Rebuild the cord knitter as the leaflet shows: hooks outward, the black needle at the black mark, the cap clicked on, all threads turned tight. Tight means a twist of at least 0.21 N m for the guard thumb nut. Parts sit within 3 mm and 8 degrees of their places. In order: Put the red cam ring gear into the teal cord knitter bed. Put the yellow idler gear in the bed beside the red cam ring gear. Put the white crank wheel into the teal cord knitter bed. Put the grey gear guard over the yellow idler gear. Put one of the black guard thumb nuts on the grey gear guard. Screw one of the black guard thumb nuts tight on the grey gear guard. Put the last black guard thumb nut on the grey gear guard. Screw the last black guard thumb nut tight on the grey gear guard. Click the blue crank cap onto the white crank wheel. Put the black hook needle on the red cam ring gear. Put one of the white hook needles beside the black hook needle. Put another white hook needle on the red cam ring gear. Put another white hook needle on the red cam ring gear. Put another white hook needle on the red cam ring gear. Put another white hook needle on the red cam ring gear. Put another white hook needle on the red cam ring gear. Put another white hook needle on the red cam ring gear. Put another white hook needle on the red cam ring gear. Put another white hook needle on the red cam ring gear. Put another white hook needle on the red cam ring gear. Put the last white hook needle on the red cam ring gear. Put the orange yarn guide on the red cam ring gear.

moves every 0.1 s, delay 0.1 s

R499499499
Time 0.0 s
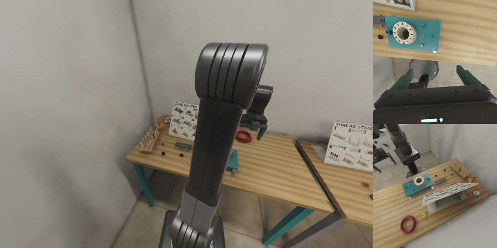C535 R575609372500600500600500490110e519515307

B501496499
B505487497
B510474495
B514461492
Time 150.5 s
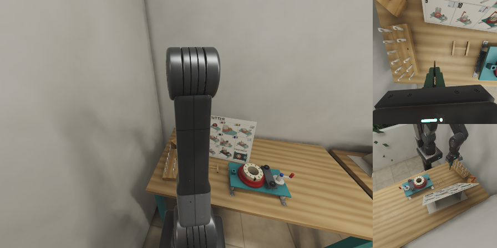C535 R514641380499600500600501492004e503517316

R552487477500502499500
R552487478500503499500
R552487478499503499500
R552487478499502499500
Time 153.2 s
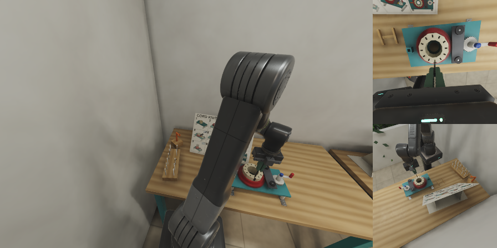C535 R591640348500600500598500480004e532519311

R499506499
R499509500
R499512499
R499514499
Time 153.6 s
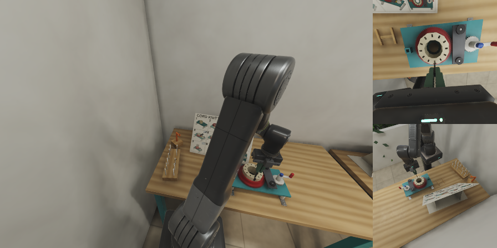C535 R591643348500600500598500480004e534520313

R499514499
R499513500
R499512499
R499509499
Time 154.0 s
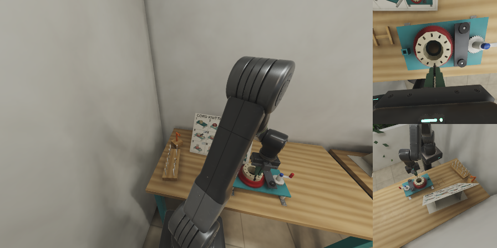C535 R591649348500600500598500480004e537522316

R499505499
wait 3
R499500500500500500510
R499500500500500500506
hold
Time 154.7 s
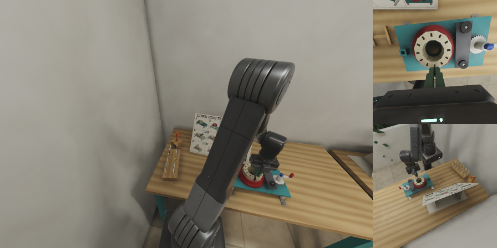C535 R591651348500600501598500480004e538523317

hold
R499499499
hold
R499492499
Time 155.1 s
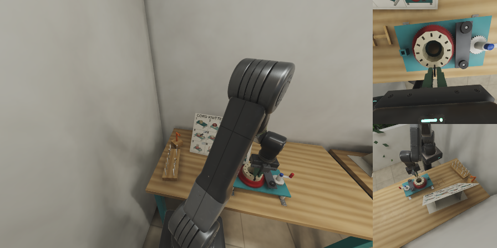C535 R591651348500600501598500480009e538523317

R499481500
R495468500500500500507
R489460501
R476462503500499500500
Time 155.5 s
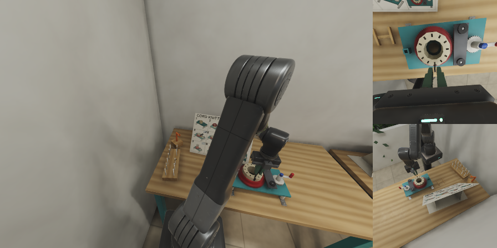C535 R591644348500600501598500480009e534520313

R460473506
R448486508500498500500
R444497508500498500500
R443506508500498500500
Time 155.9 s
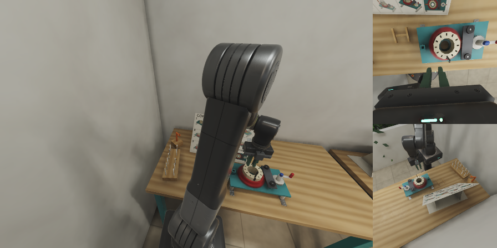C535 R576632350500600501598500482016e520515304

R443511508500497501500
R443513508500497501500
R444513508500497501500
R444513508
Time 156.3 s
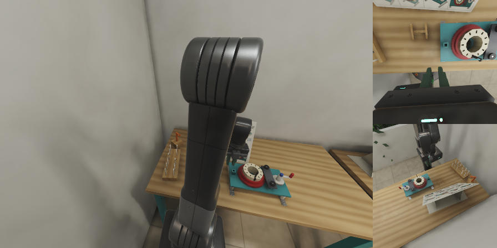C535 R552636354501600500599499486016e512513300

R444514508500498501500
R444515509500497501500
R444514509500497501500
R444514509500497501500
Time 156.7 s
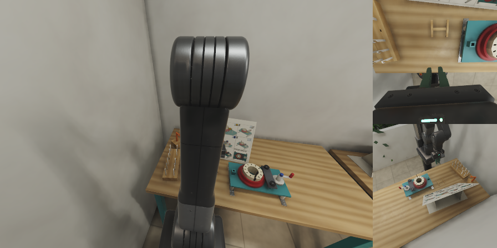C535 R529641357501600500599499489016e507513300

R444514508501497501500
R444515508501498501500
R444516508500498501500
R446517509500498501500
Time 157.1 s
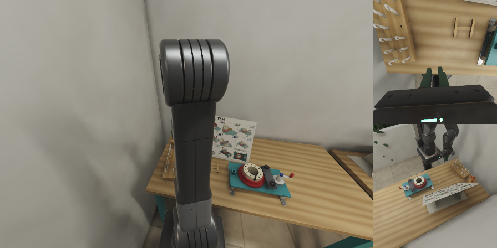C535 R508646360501600500600499493016e501514306

R449519509500498501500
R458519507
R471518504
R485513502
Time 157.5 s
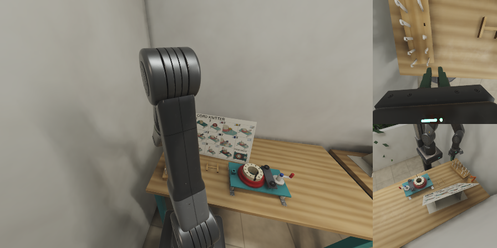C535 R485655364501600500600499495016e490518315

R495507501
R499502500
hold
hold
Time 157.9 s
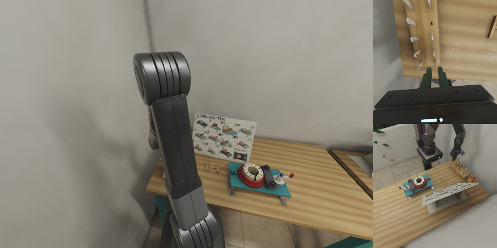C535 R480658364500600500600500495016e487519319

hold
hold
R502499499
hold
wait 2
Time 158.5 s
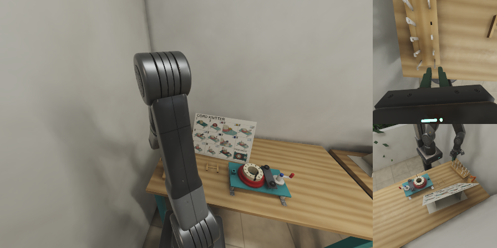C535 R481658364500600500600500495016e487519319

R501509500500499500500
R501518500
R500519500
R500515499
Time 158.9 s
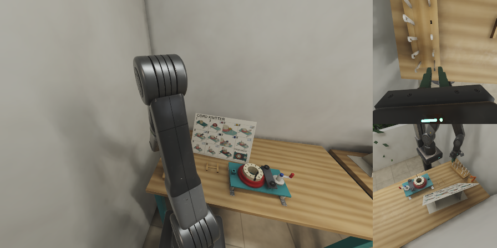C535 R481663364500600500600500496016e485521322

R501511499
R501508500
R500506499
R500504499
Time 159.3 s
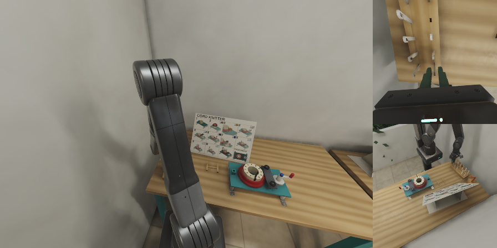C535 R481668364500600500600500496016e482524328

hold
hold
R501500499500500501484
hold
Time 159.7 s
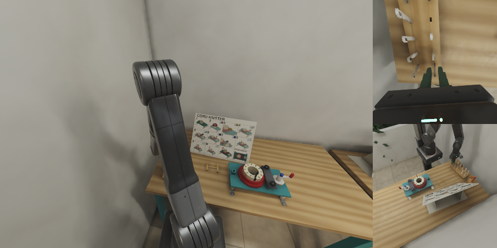C535 R481669364500600500600500496016e482525329

hold
hold
hold
hold
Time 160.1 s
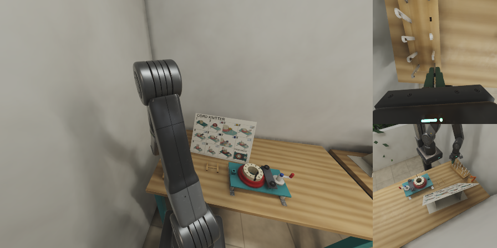C535 R481669364499600500600501496004e482525329

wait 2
R500487500
R501473500
R503462499
R508457498501499500500
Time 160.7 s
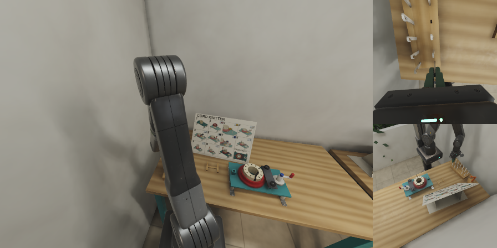C535 R481661364499600500600501496004e485522324

R518455497
R530456495500498499500
R539461494499497499500
R545466493499497500500
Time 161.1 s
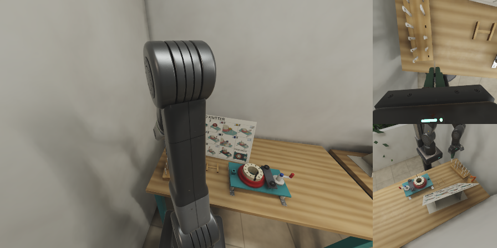C535 R490643363500600501600500499004e496514305

R549472493500497500500
R552476493500496499500
R553479492500495499500
R554480492500495499500
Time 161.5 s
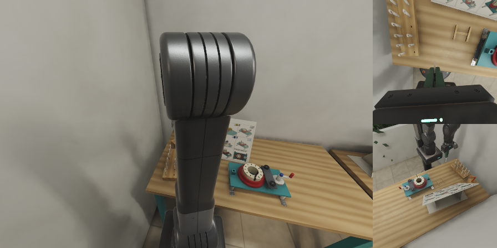C535 R511631360499600501600501504004e504512291

R554481493499495499500
R554481493499495498500
R554482493500495498500
R554481492500494499500
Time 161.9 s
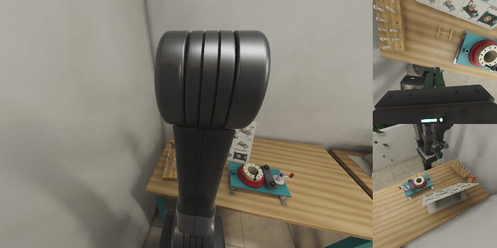C535 R533623357499600500599501512004e506512286

R554481493500494499500
R554481493499495499500
R554482493499495499500
R555483493499495499500
